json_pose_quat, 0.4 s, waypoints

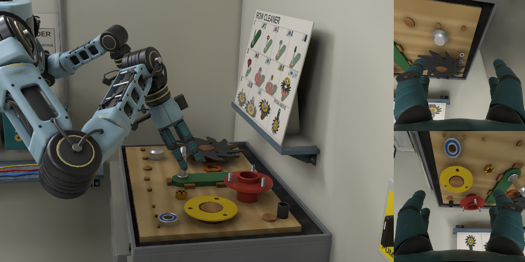R 444 -193 185, 43 0 -91, 0 100 0, 112, tips 19 -66 131, 19 66 131, -19 66 131, -19 -66 131. L 443 277 184, 42 0 -91, -1 100 0, 112, tips 19 66 131, 19 -66 131, -19 -66 131, -19 66 131. Base. Camera 166 -1207 563, 28 91 -30, 96 -28 4
{"right": {"position": [0.444, -0.193, 0.185], "rotation": [0.218, 0.000, 0.976, 0.001], "gripper": 0.112, "thumb": [0.019, -0.066, 0.131], "index": [0.019, 0.066, 0.131], "middle": [-0.019, 0.066, 0.131], "ring": [-0.019, -0.066, 0.131]}, "left": {"position": [0.443, 0.277, 0.184], "rotation": [0.217, -0.003, 0.976, 0.000], "gripper": 0.112, "thumb": [0.019, 0.066, 0.131], "index": [0.019, -0.066, 0.131], "middle": [-0.019, -0.066, 0.131], "ring": [-0.019, 0.066, 0.131]}, "base": [0.000, 0.000, 0.000]}

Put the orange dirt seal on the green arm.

{"right": {"position": [0.444, -0.194, 0.185], "rotation": [0.217, 0.000, 0.976, 0.001]}, "left": {"position": [0.443, 0.277, 0.185], "rotation": [0.218, -0.003, 0.976, 0.000]}, "base": [0.057, 0.006, -0.088]}
